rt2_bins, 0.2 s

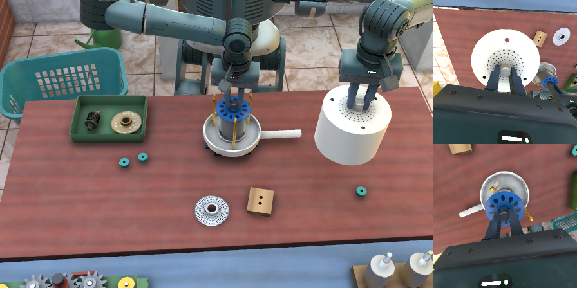R 349 35 169, 0 0 -100, 1 -100 0, 19. L 469 299 325, 0 1 -100, -2 -100 -1, 21. Base. Camera 1194 72 1053, -62 -6 -78, -11 99 1

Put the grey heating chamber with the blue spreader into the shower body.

0 128 128 126 128 128 128 225 128 128 128 128 128 128 220 128 128 128
